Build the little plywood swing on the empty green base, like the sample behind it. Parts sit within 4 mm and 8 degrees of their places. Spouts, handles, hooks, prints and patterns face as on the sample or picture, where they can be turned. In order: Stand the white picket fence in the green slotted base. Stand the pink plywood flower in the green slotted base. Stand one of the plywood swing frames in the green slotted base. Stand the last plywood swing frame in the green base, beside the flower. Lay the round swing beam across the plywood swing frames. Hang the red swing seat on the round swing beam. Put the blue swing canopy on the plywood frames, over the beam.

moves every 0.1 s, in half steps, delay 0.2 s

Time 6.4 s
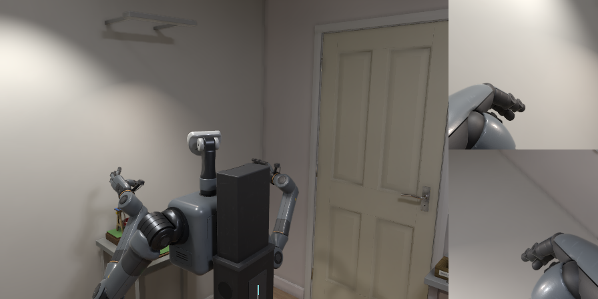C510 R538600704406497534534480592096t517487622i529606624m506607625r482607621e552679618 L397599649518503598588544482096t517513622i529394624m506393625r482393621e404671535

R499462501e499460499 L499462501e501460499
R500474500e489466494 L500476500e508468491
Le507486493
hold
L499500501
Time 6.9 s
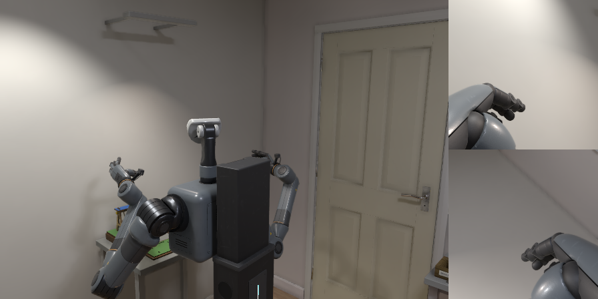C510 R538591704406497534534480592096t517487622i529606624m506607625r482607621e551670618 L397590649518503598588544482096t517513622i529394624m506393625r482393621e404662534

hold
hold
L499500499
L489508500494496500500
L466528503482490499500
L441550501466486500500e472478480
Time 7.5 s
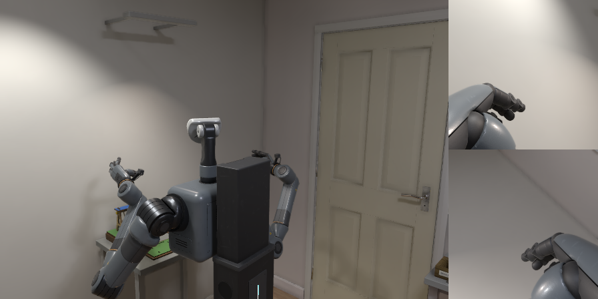C510 R538591704406497534534480592096t517487622i529606624m506607625r482607621e551670618 L396591649518504598588543482096t517513622i529394624m506393625r482393621e404662534

L419572494452480500500e464468473
L402590480438476501500e454456467
L396600460425476502500e447444462
L398600436417478499500e447436460
L407590412411480499500e450430459
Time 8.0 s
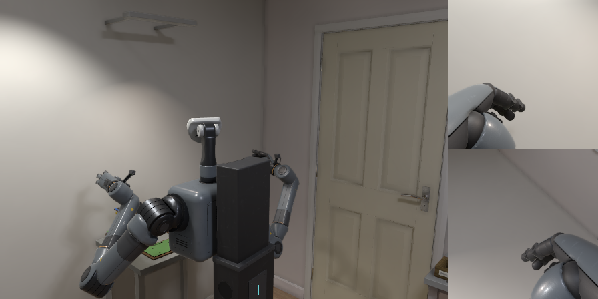C510 R538591704406497534534480592096t517487622i529606624m506607625r482607621e551670618 L376610646501545589591536481096t517513622i529394623m506393625r482393621e394652526

L424574392412486498500e456426459
L442554382416492494500
L459534384424496492500
L474516398438498492500
L486506420452500492500e486454480
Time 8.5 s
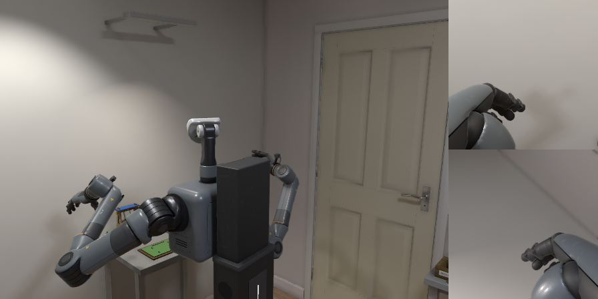C510 R538591704406497534534480592096t517487622i529606624m506607625r482607621e551670618 L354633617495595531595514473096t517513622i529394623m506393625r482393621e384634515

L494502449469500495500e490466487
L497500477486500497500
hold
hold
hold
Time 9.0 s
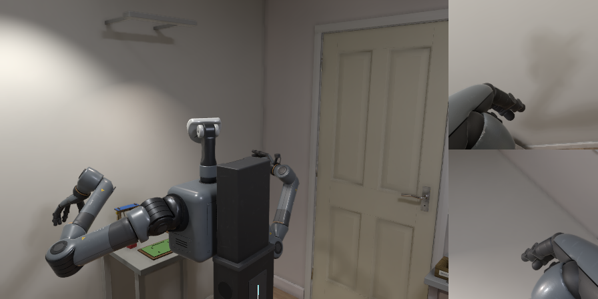C510 R538591704406497534534480592096t517487622i529606624m506607625r482607621e551670618 L352634600500600500596500470096t517513622i529394623m506393625r482393621e382627511

hold
B500500501
B499500505
B498500511
B497500520
B496500527
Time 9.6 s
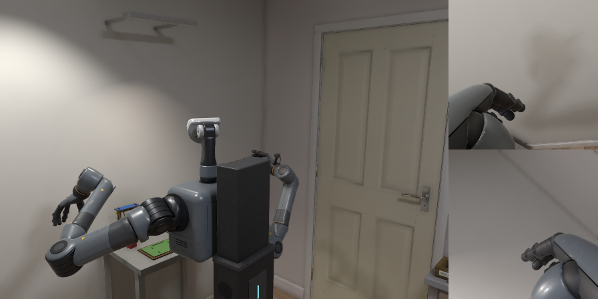C510 R537591704406497533533480592096t517487622i529606624m506607625r482607621e551670618 L351634599500600500596500471096t517513622i529394623m506393625r482393621e383627510

R497500500 L500500497 B495500534
B494500540
B493500546
R499498499 B492500552
L500498497500498500500 B491500557
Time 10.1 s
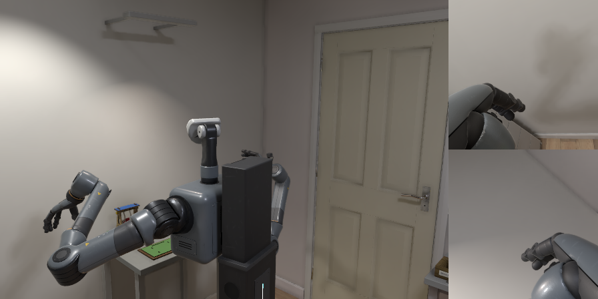C510 R521591706402497522522480596096t517487622i529606624m506607625r482607621e545670623 L350635580500600500599500483096t517513622i529394623m506393625r482393621e393627493

B490499562
R500500500 B490499567
B489499571
B488499574
B488499578
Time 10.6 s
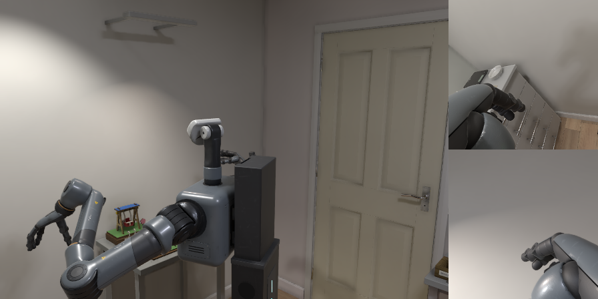C510 R495591705400497501502480598096t517487622i529606624m506607625r482607621e536670629 L354634546500600500600500504096t517513622i529394623m506393625r482393621e411627472

R501500499 L501500499 B488499581
B487499583
B486499585
B487499585
B487499585
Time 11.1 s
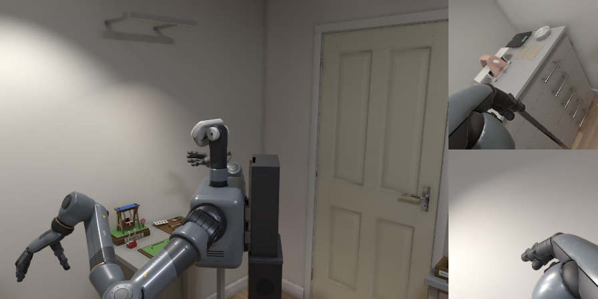C510 R459591695404497472473480594096t517487622i529606624m506607625r482607621e521670633 L370635502500600500594500533096t517513622i529394623m506393625r482393621e447627447

B487499584
B487499583
B487499581
B488499578
B488499575
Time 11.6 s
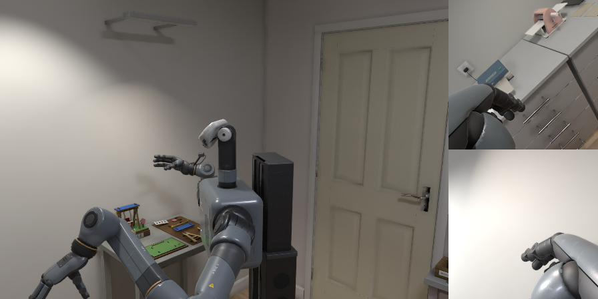C510 R426591672418497443445480581096t517487622i529606623m506607625r482607621e504670633 L402635461500600500579500561096t517513622i529394623m506393625r482393621e492627433

B489499572
B490499567
B490499563
L499500501 B491499558
B492499551
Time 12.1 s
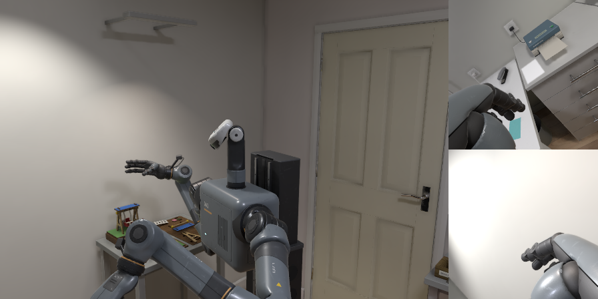C510 R402591642439497421423480561096t517487622i529606624m506607625r482607621e487670628 L443634433500600500557500582096t517513622i529394623m506393625r482393621e540627435

R500500503 B493499545
B494499539
L499500501 B495499534
B496499527
B497499520
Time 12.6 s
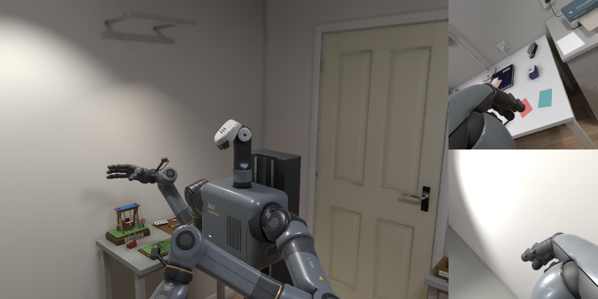C510 R394591623452497412414480547096t517487622i529606624m506607625r482607621e480670623 L468634424500600500543500590096t517513622i529394623m506393625r482393621e560627440

B498499512
R500500503 L497500500500502500500 B499499506
hold
hold
B500500500
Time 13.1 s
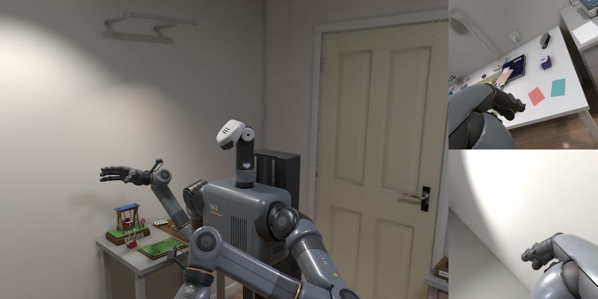C510 R391591615459497409411480541096t517487622i529606624m506607625r482607621e477670621 L478634421500600500537500593096t517513622i529394623m506393625r482393621e570627444

B496500499
B489500496
B479500491
B470501485
B461501479
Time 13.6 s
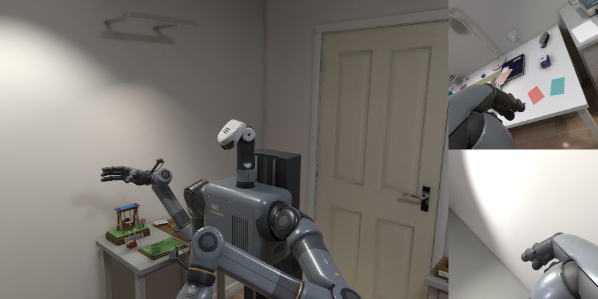C510 R394591618458497409411480541096t517487622i529606624m506607625r482607621e481670625 L481635424500600500538500593096t517513622i529394623m506393625r482393621e573627447

B454501478
R503500503 B447502477
L501498501 B441502474
B436502474
B433502475
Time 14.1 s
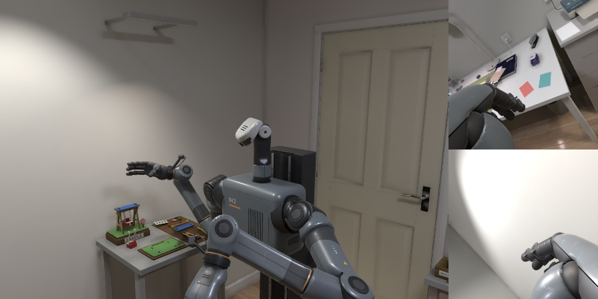C510 R418591647451497413415480548096t517487622i529606623m506607625r482607621e505670646 L489635446500600500545500589096t517513622i529394623m506393625r482393621e582627462

B431503473
B431503473
B433502476
B434502478
B438502477
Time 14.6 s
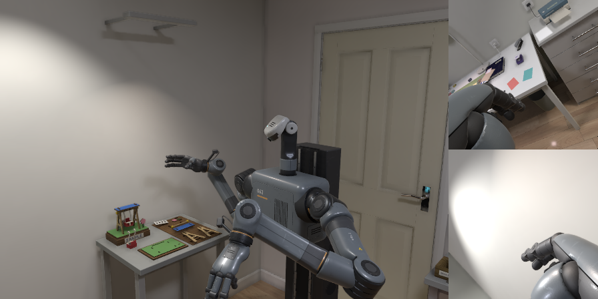C510 R454591683443497418420480556096t517487622i529606624m506607625r482607621e540670673 L505634476500600500553500585096t517513622i529394623m506393625r482393621e599627482

B442502478
B449502482
R496500496 L500502497 B455501485
B463501489
B472501492
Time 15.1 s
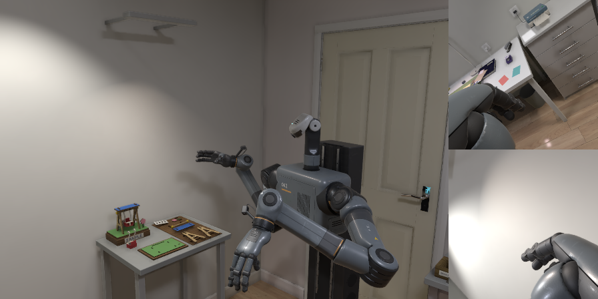C510 R486591709436497423425480563096t517487622i529606623m506607625r482607621e571670693 L521634499500600500560500580096t517513622i529394623m506393625r482393621e614627497

B481501493
B491501497
B498501498
B502501493
B503501485
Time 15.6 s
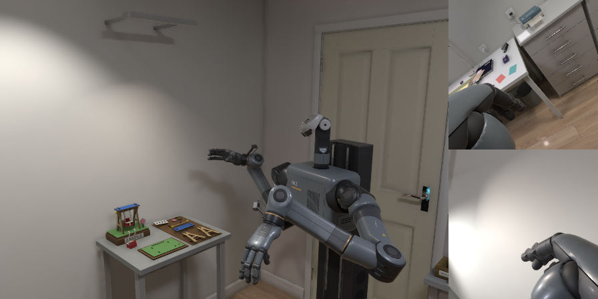C510 R496591716435497424426480564096t517487622i529606624m506607625r482607621e580670698 L526634505500600500562500579096t517513622i529394623m506393625r482393621e620627501

B504501476
R501500504 L497500503 B505501469
L497500503 B506501463
B507500457
R501500501 B508500452
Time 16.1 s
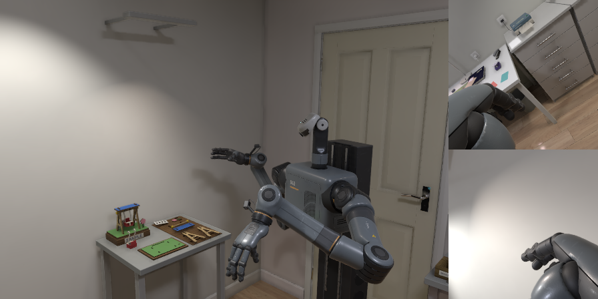C510 R501591724429497430432480570096t517487622i529606624m506607625r482607621e584670699 L513634512500600500568500573096t517513622i529394623m506393625r482393621e606627500

B509500446
L499500501 B510500440
B511500434
B512500429
B513500425
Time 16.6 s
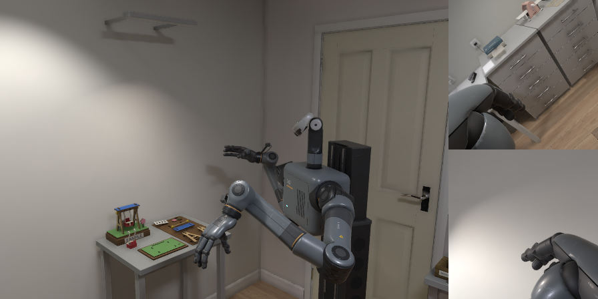C510 R519591743416497446447480583096t517487622i529606623m506607625r482607621e595670702 L487634532500600500581500558096t517513622i529394623m506393625r482393621e576627502

R501500501 B513500421
B514499417
B515499414
L500500503 B515499412
B515499412
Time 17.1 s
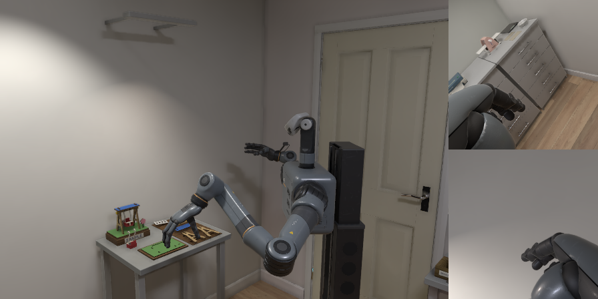C510 R545591761405497468470480593096t517487622i529606624m506607625r482607621e606670702 L462634565500600500593500536096t517513622i529394623m506393625r482393621e544627511

B515499411
B515499411
B515499410
B515499412
B515499413
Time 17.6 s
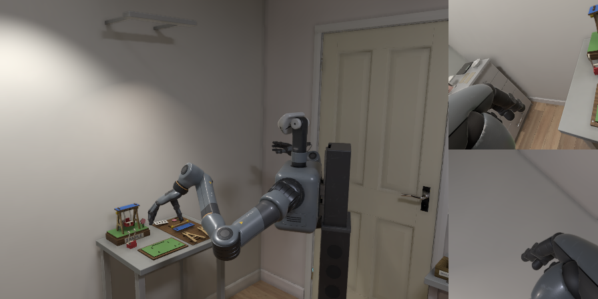C510 R586591773400497503503480598096t517487622i529606623m506607625r482607621e625670696 L441635618500600500600500502096t517513622i529394623m506393625r482393621e497627543

B515499415
B514499419
B513499422
B512499427
L500498497 B512499431
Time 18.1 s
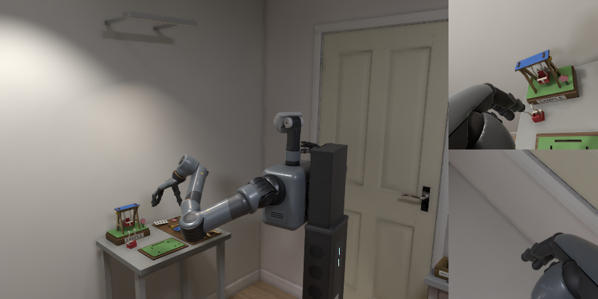C510 R620591773405497530530480593096t517487622i529606624m506607625r482607621e636670689 L438635663500600500597500474096t517513622i529394623m506393625r482393621e474627571

B512499436
B511499442
B509499448
R500500500 B508499454
B507500461
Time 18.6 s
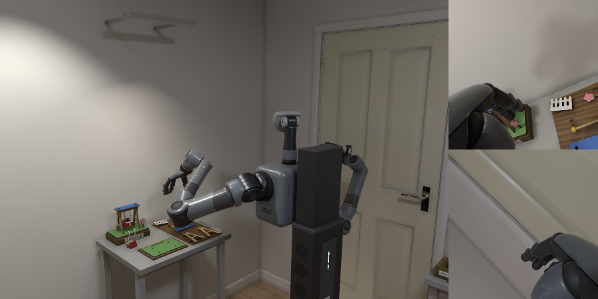C510 R651591764415497553553480583096t517487622i529606623m506607625r482607621e646670677 L447635704500600500587500451096t517513622i529394623m506393625r482393621e457627610

R497500500 B506500468
L499500499 B504500475
B503500481
L500500497 B502500489
R500500500 L500500497 B501500496
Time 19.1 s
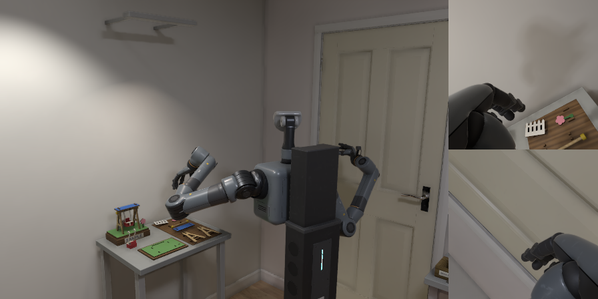C510 R664591757422497563562480576096t517487622i529606623m506607625r482607621e648670672 L454634721500600500581500441096t517513622i529394623m506393625r482393621e453627627

hold
hold
hold
hold
hold
R500504500 L500498500
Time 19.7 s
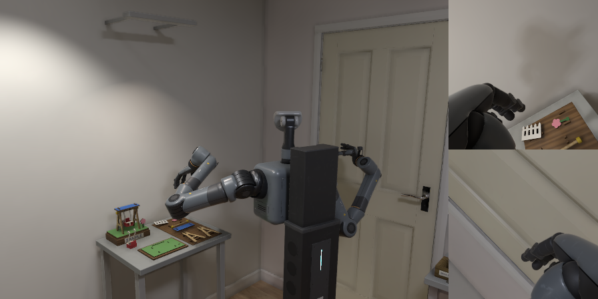C510 R665591757423497563563480575096t517487622i529606624m506607625r482607621e648670672 L455634722500600500580500440096t517513622i529394623m506393625r482393621e453627628

R500514500e500514500 Le497508506
R500522500e503524500 Le497516511
R500528500e504530501 Le496520513
R501532499e501532501 Le496520516
R501532499e500534500 Le496520516
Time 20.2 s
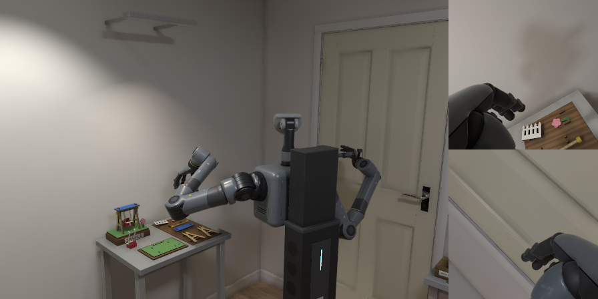C510 R664596757423497563563480575096t517487622i529606624m506607625r482607621e648674672 L455634722500600500580500440096t517513622i529394623m506393625r482393621e453630630

R500528500e501530499 L501500501e497518514
R500524500e501524499 Le497514511
R500516500e500516500 L500500500
hold
hold
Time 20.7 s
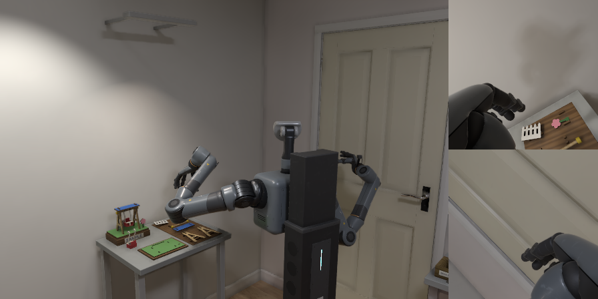C510 R665603757423497563563480575096t517487622i529606623m506607625r482607621e648682672 L455635722500600500580500440096t517513622i529394623m506393625r482393621e452634633

hold
R500500500 Lm500503500
Lm500519498r501513502
Lm500547484r504545493
Li500501500m500557461r505561469
Lm500542455r503550451
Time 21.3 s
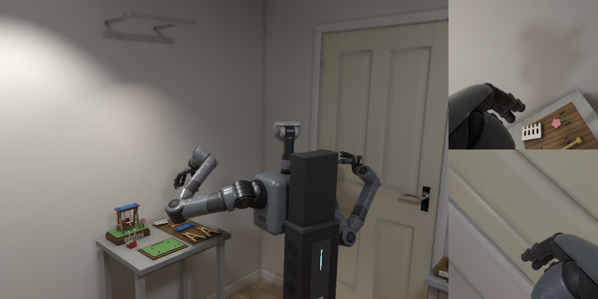C510 R665603757423497563563480575096t517487622i529606623m506607625r482607621e648682672 L455634722500600500580500440091t517513622i529394623m506415622r484410622e452634633

Lm500518466r501524454
hold
hold
L492508503500512503500t500499500i500503501m500500499r500500497e497492483
L482518507501524504500t500495501i499508501e495492462
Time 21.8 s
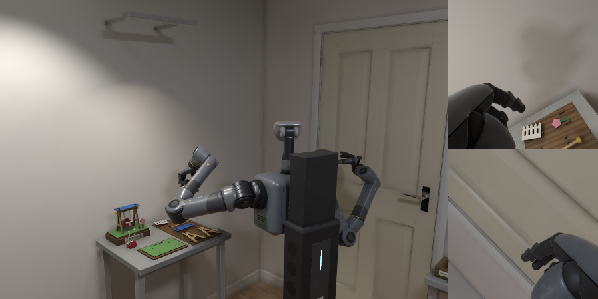C510 R665603757423497563563480575096t517487622i529606624m506607625r482607621e648682672 L455634722500600500580500440070t517513622i529395624m506457575r487460568e452634633

L476524507501530504500t500494502e498498459
L473524507501534507500i500505501r500500499e502508466
L473524510501534507500t500487503i499510502m500500498r500500498
L473524510501534507500t500497500i500500501m500500499r500500499
L472524509501534507500t500497501i500505501
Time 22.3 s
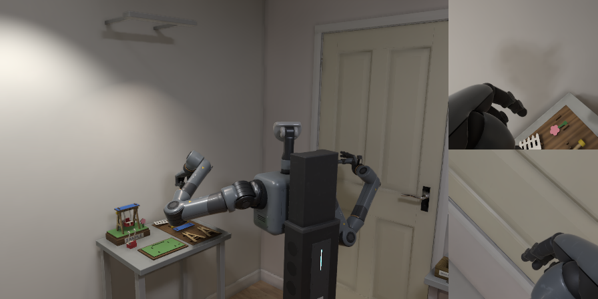C510 R665603757423497563563480575096t517487622i529606623m506607625r482607621e648682672 L448640724495600501560504420058t517505624i528405625m506456575r487460567e452635624

L473524507503534506500t500504499i501495499m500500501r500500501
L475524509503534506500t500499500i500502500m500499500r500499500
L473524510501536507500t500492501i500506500m500500497r500500498
L473524510501534507500t500488502i499512501r500500497
L472526509501534507500t500504499i501495499m500500501r500500501
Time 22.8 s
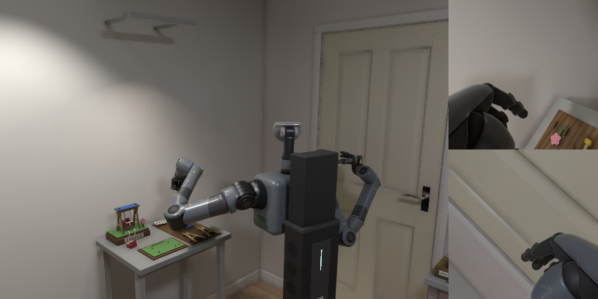C510 R665603757423497563563480575096t517487622i529606624m506607625r482607621e648682672 L441647727490599505531508405052t517501625i528408626m506456574r487459566e453637618

L472524509501534507500r500500502
L473524507501534507500t500509498
L475524509501536507500
L473524510501536507500
L473524510501534507500
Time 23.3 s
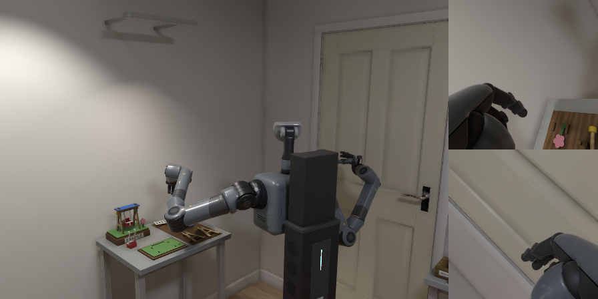C510 R665603757423497563563480575096t517487622i529606623m506607625r482607621e648682672 L433654730486598510498510401058t517504624i528403625m506456575r487460567e453638618

L472524509501534507500
L473524507501534507500
L473524507501534507500
L472524509501534507500
L472524509501534507500
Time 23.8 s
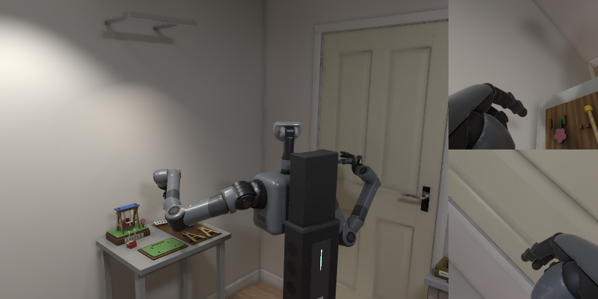C510 R665603757423497563563480575096t517487622i529606624m506607625r482607621e648682672 L426660732484597516465510407058t517504624i528403625m506456575r487460567e453639623

L472524509501534507500
L470524510501536507500
L472524509500534508500
L472524509500534508500
L470526507500534508500
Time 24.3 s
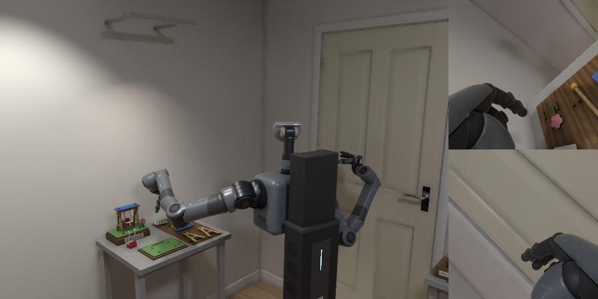C510 R665603757423497563563480575096t517487622i529606623m506607625r482607621e648682672 L418666735485596522439509421058t517504624i528403625m506456575r487460567e453639632

L472530509501534507500
L479538507500526506500
L486542506501518504500
L493526501
L497508500499502501500
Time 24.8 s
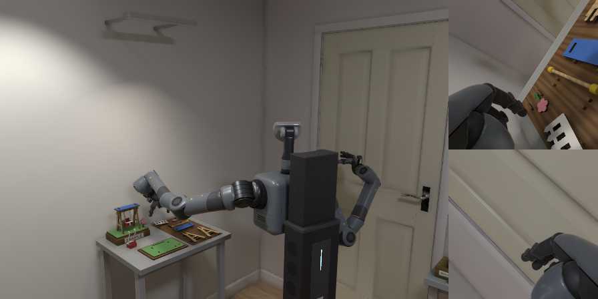C510 R665603757423497563563480575096t517487622i529606623m506607625r482607621e648682672 L412676737486595528418505443058t517504624i528403625m506456575r487460567e455635648

hold
L500500500500500500500
hold
L501504499
L506520497
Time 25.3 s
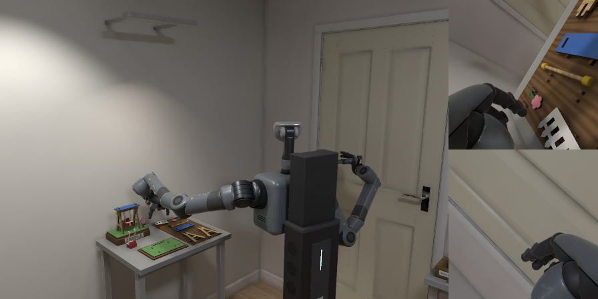C510 R665603757423497563563480575096t517487622i529606623m506607625r482607621e648682672 L411678737486595527417504444058t517504624i528403625m506456575r487460567e455635649

L511538494
L508542494
L501534499
L500520500
hold
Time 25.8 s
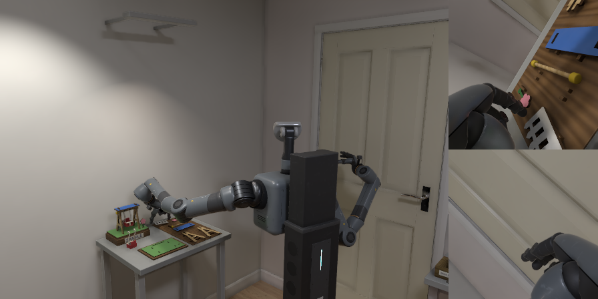C510 R664603757423497563563480575096t517487622i529606624m506607625r482607621e648682672 L413686736486595527417504444058t517504624i528403625m506456575r487460567e456639647

hold
hold
L501500501t500495500i500505500
L503500503
Li500505500
Lt500496500i500505500
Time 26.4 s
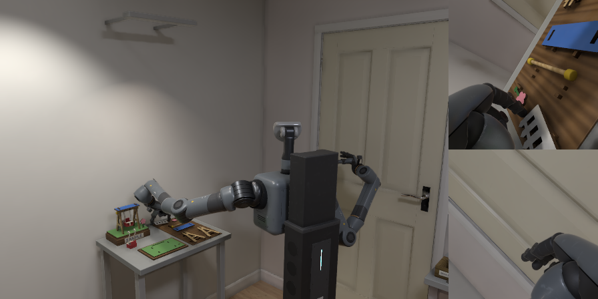C510 R665603757423497563563480575096t517487622i529606623m506607625r482607621e648682672 L413687736486595527417504444054t517502624i528406625m506456575r487460567e456640648

Lt500496500i500505500
Lt500496500i500505500
Lt500496500i500505500
Lt500499500i500502500
Lt500495500i500506500m500500499r500500499
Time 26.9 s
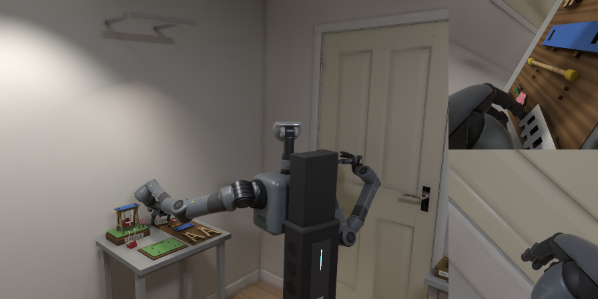C510 R665603757423497563563480575096t517487622i529606623m506607625r482607621e648682672 L413687736486595527417504444046t517497624i527412625m506456575r487460567e456640648

Lt500490500i499510500m500500497r500500497
Lt500488500i499512500
Lt501487500i499512500m500500497r500500497
L501496499m500500497r500500497
L501480499i499512499m500500497r500500497
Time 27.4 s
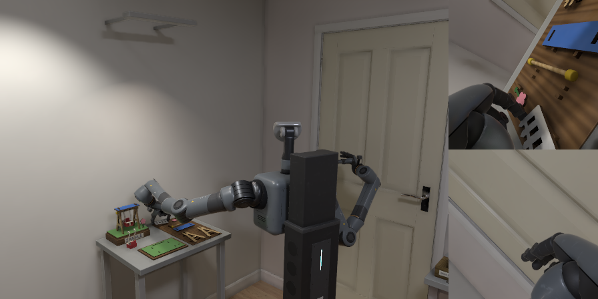C510 R665603757423497563563480575096t517487622i529606623m506607625r482607621e648682672 L413687736486595527417504444044t516496624i527414625m506456572r487460564e456640648

L501464493501498501500m500500497r500500497
L507460467506496506500
L516464438510494507500t503487500m500500497r500499497e486514386
R499498499 L520472414514492508500
L523480402518492510500
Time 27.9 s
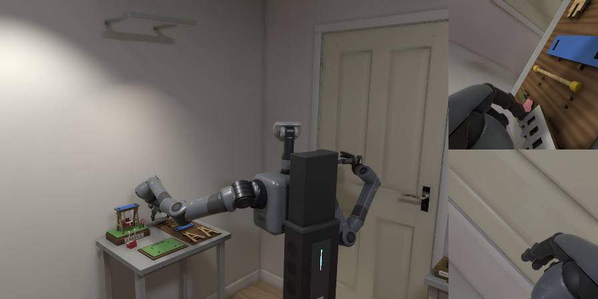C510 R665603757423497563563480575096t517487622i529606623m506607625r482607621e648682672 L414680732483594530419504442044t516495624i527414625m506456568r487460560e455640641

R500500500 L523488399521490513500m500500497r500499498
L519490404521488513500
R501500499 L512494405523488514500
R501500499 L505498407524488515500
L496502410524488518500
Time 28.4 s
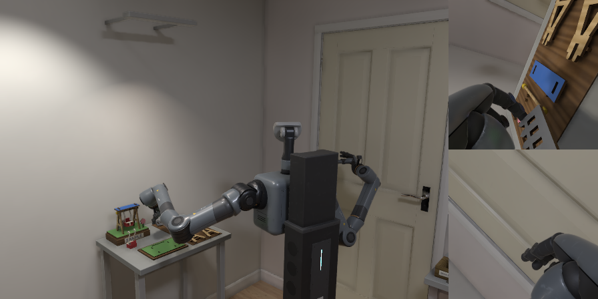C510 R664603757423497563562480575096t517487622i529606623m506607625r482607621e649682672 L420674704467583545425506434044t517495624i527414625m506456564r487458557e462643595

L486508414524486518500
L475514425524486515500
L468520438523488514500
L474530458517490511500
L484536476511494508500
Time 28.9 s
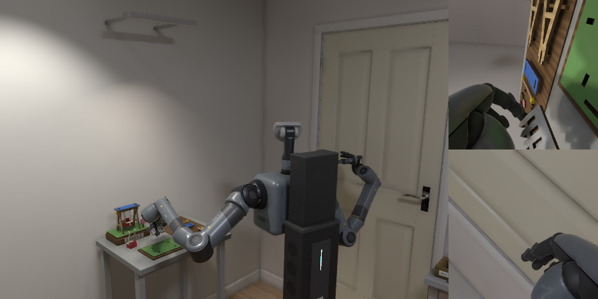C510 R665603757423497563563480575096t517487622i529606623m506607625r482607621e649682672 L416675685451566557431510428044t517495624i527414625m506456563r487458556e479651578

L493522490504496504500
hold
L500502500
hold
L500502500
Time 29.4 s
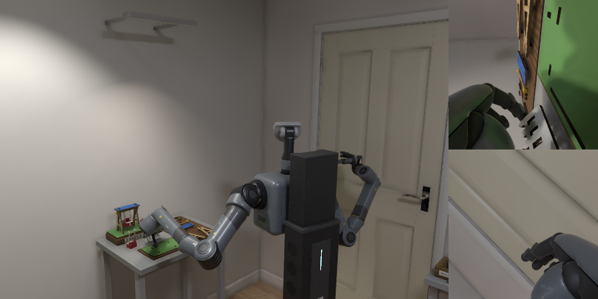C510 R665603757423497563563480575096t517487622i529606624m506607625r482607621e649682672 L413680680445559559434512426044t517495624i527414625m506456563r487458556e487657576

L506508500499500501500
L508516500
L506518500
L501514499
L503508497
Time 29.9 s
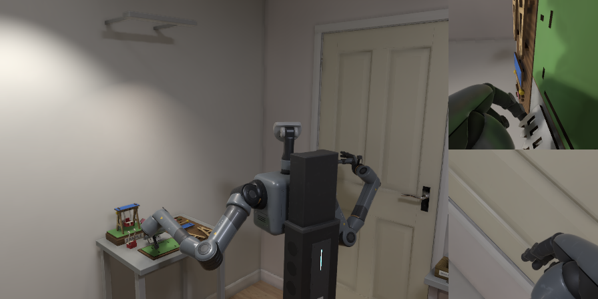C510 R665603757423497563563480575096t517487622i529606624m506607625r482607621e649682672 L414683680444559558434511426044t517495624i527414625m506456563r487458556e488658576

L506502494
L508496491499500499500
L510492490496500496500
L508492491494500494500e494480489
L507494493493500493500
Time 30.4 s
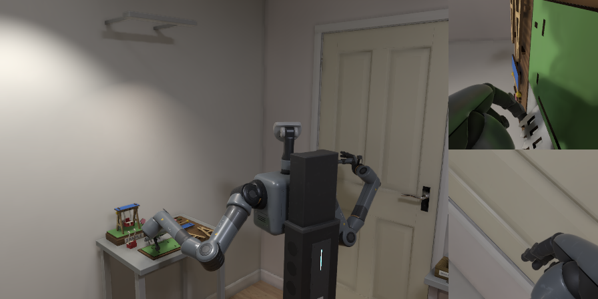C510 R665603757423497563563480575096t517487622i529606623m506607625r482607621e649682672 L416683678445561557434511426044t517495624i527414625m506456563r487458556e489657574

L507494493494500494500
L508496491494500494500
R500500500 L508496491494500494500
L508496491494500494500
L508498491493500493500
